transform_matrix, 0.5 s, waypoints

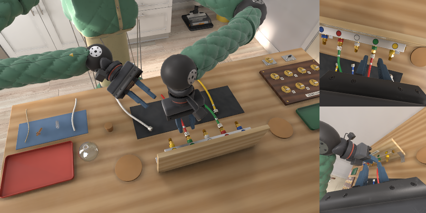R 759 -27 185, 83 48 -28, 25 -77 -58, 26. L 855 59 119, 23 10 -97, -13 -98 -14, 28. Camera 1117 -151 675, -53 24 -81, 40 92 1
right matrix: 0.494 0.245 0.834 0.759 -0.419 -0.774 0.475 -0.027 0.762 -0.584 -0.280 0.185; gripper: 0.026
left matrix: 0.965 -0.132 0.229 0.855 -0.159 -0.982 0.105 0.059 0.211 -0.137 -0.968 0.119; gripper: 0.028

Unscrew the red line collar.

right matrix: 0.570 -0.024 0.821 0.773 -0.113 -0.992 0.049 0.057 0.814 -0.121 -0.568 0.141
left matrix: 0.966 -0.129 0.224 0.856 -0.156 -0.982 0.107 0.059 0.207 -0.138 -0.969 0.115
